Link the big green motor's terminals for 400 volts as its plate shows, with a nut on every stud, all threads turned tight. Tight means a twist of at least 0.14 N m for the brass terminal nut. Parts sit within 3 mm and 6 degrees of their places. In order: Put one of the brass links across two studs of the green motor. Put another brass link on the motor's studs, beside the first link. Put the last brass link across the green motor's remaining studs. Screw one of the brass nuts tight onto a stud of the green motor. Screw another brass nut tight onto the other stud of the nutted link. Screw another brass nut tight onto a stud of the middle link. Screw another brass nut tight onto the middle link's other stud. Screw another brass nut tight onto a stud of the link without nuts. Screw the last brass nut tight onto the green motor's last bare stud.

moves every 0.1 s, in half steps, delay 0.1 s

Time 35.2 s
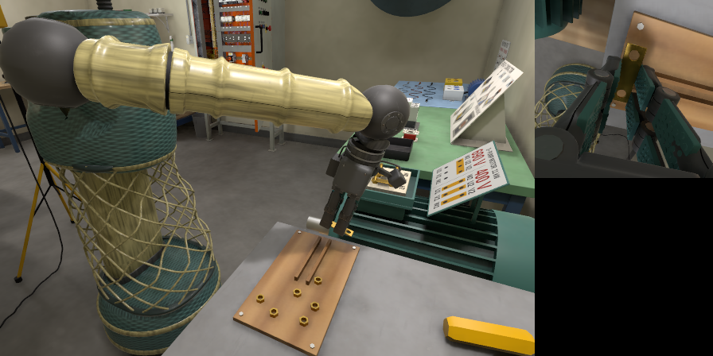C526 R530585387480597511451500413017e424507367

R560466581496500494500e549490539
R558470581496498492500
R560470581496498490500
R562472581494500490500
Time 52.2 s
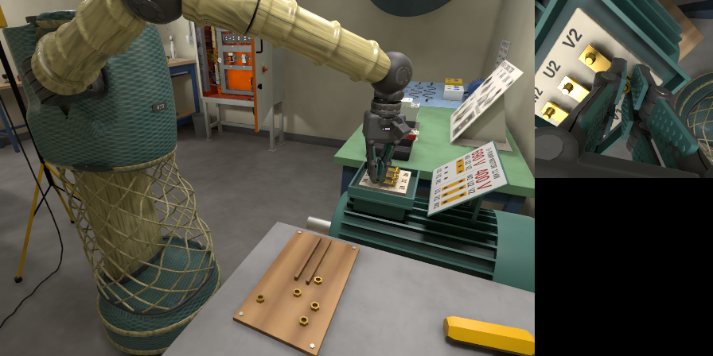C526 R560581425500600500404500527008e450480402

R500502500498550500510
R500502500500522500509
hold
hold
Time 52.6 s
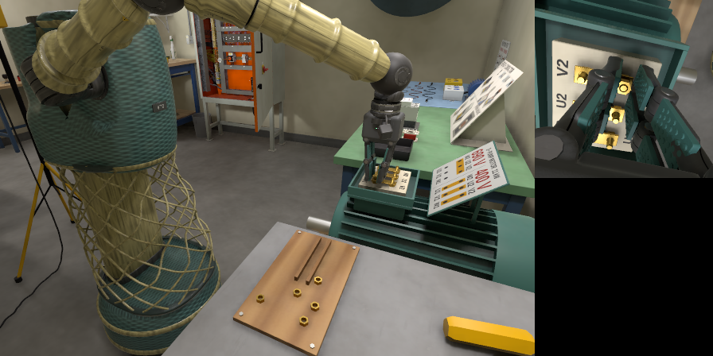C526 R560582425500600500417500556017e450479404

R500498500498478500500
R502498500498436500500
R500500500500404500500
R500500500500394500500
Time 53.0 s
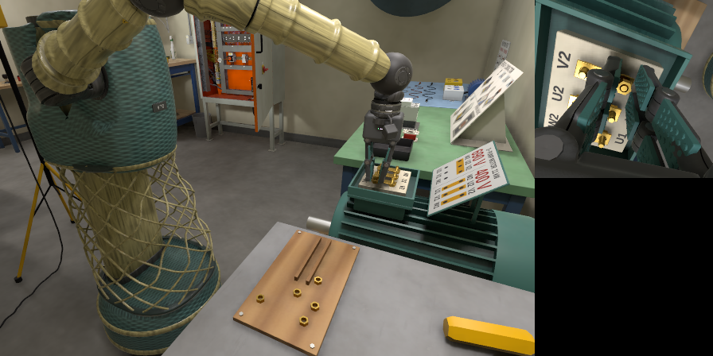C526 R560581425500600500406500535017e450481402

R500500502500394502500
R500500502500396502500
R500502502500396500500
R500500498500398500500
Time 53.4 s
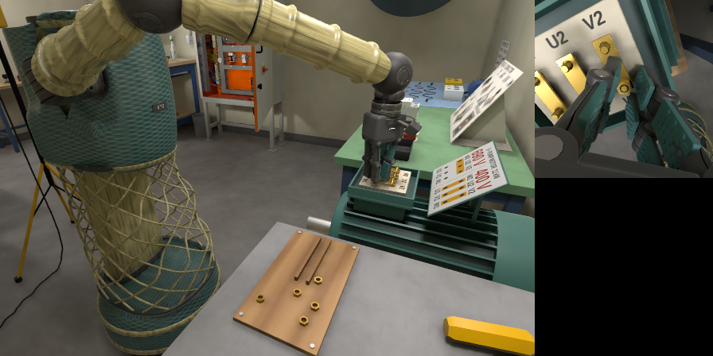C526 R560581425500600500410500457017e449487397

R498500500500396502500
R500500502500396502500
R500500502500396500500
R500500500500396500500
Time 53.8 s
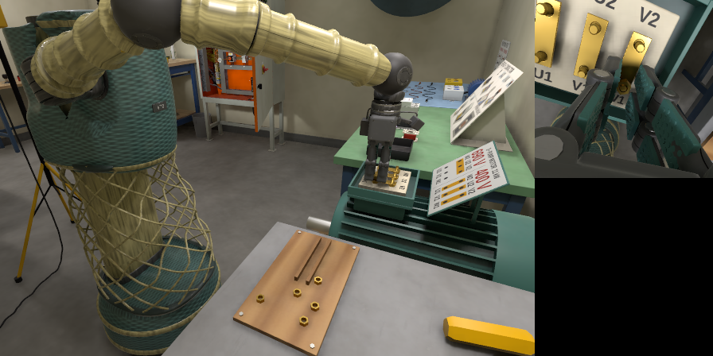C526 R560581425500600500477500403017e448494393

R500500500500396500500
R500500502500396502500
R500502502500396502500e498530488
R500500500500396500500
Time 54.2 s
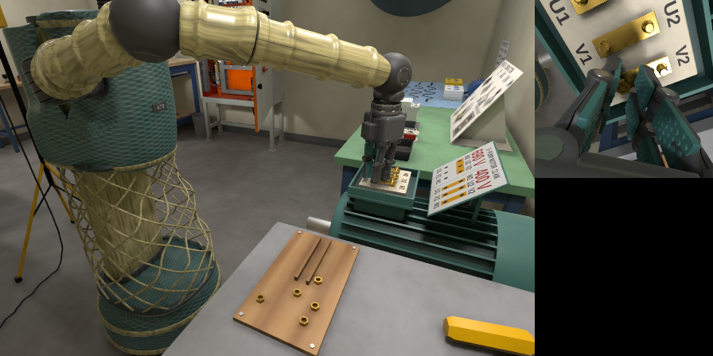C526 R560582424500600500545500411017e447497391

R498500500500398500500
R500498500500398502500
R500500502500400502500
R500502502500400500500
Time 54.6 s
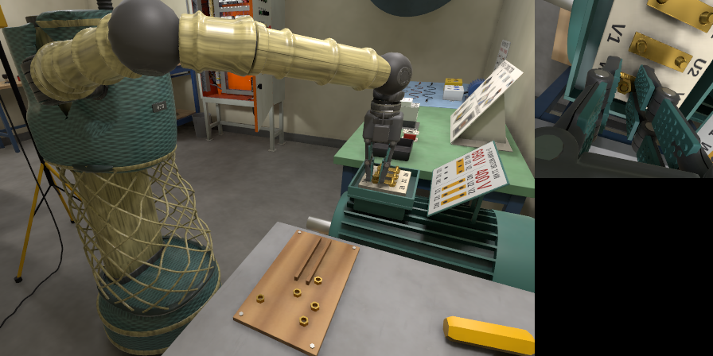C526 R560581424500600500598500479017e447503388

R500500500500400500500
R500498500500402502500
R500500502500400502500
R500502502500402500500
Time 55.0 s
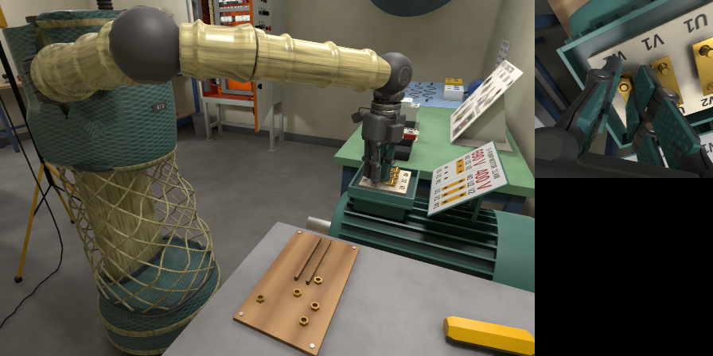C526 R560581424500600500585500552017e447506387

R500500500500402500500
R500498500500404500500e500524494
R500500502500418500500
R500502500500438500483
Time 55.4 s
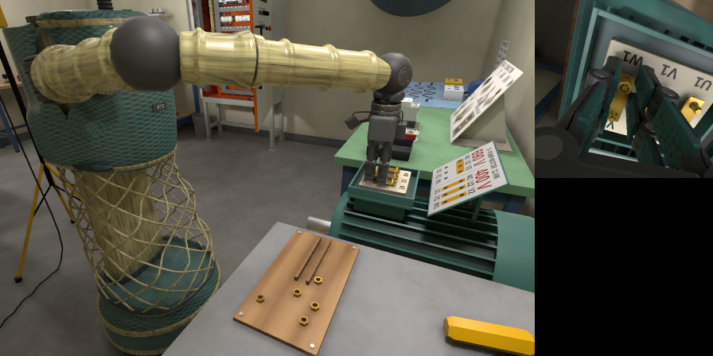C526 R560581425500600500528500596017e446511386

R500498500500464500500
hold
hold
hold
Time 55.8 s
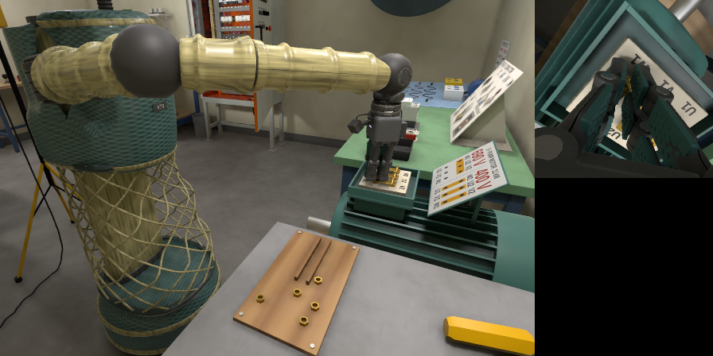C526 R560582424500600500506500600008e446511386

hold
R500498500500542500500
R500498500500584500500e502480506
R500498500498598500500
R500498500498600500500
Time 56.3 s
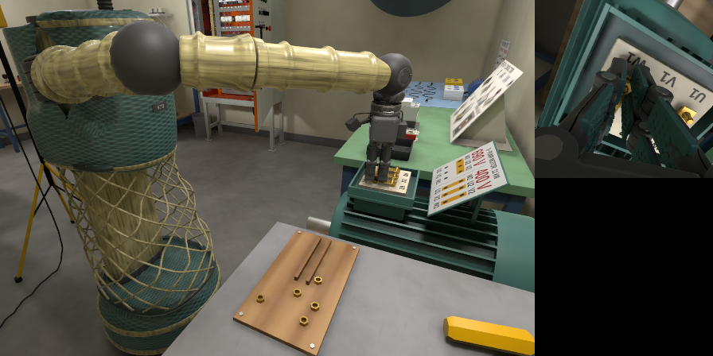C526 R560582424500600500545500589008e447508387

R500498500500600500500
R500498500500598498500
R500498500500598500500
R500498500500598500500
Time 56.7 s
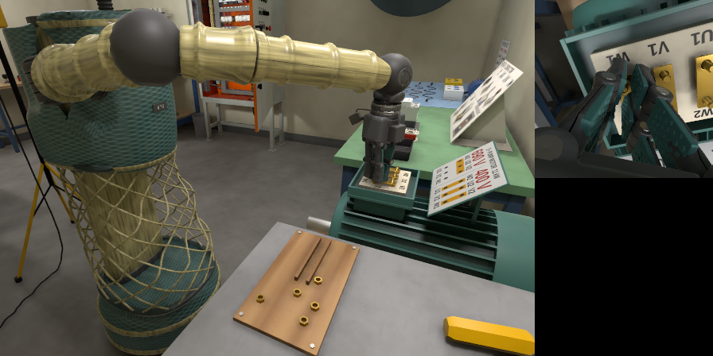C526 R560582424500600500594500533008e447505388

R500498500498598498500
R500498500498598498500
R500498500500600500500
R500498500500602500500
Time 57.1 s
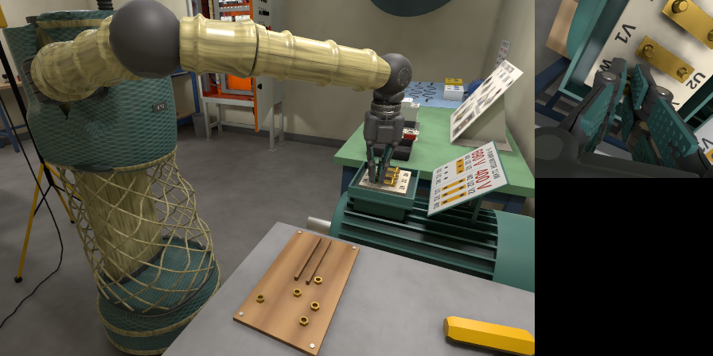C526 R560582425500600500591500459008e447502389

R500498500500604498500
R500498500500604498500
R500498500498604500500
R500498500498604500500
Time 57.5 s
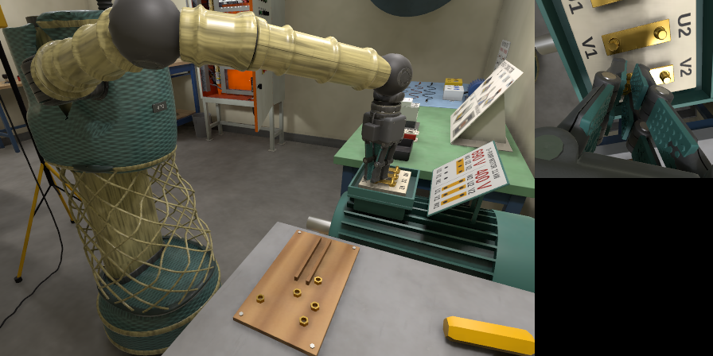C526 R560582425500600500535500406008e447498391

R500498500500604498500
R500498500500602498500
R500498500498604500500
R500498500498604500500
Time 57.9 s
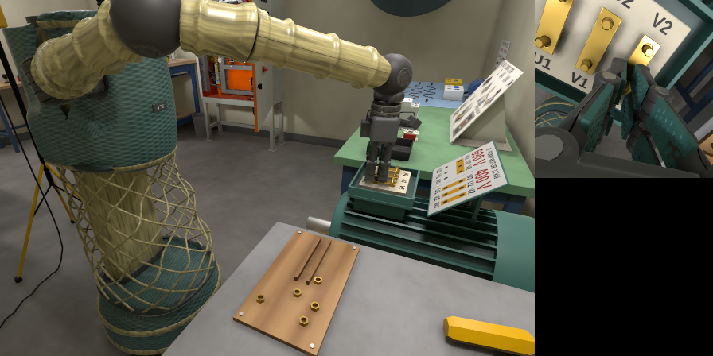C526 R560582425500600501467501406008e448494392

R500498500500604498500
R500498500500604498500
R500498500498602500500
R500498500498604500500
